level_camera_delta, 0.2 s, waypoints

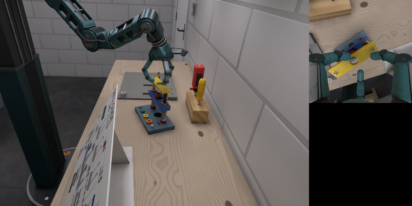R 39 353 775, 4 98 -19, -65 -11 -75, 53, tips 0 -34 140, 31 18 140, -30 17 140. Base. Camera 547, 2 51 86, 100 -4 0

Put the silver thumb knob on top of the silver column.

R500465500500500500501t500500500i501500500m500500500 B500500500
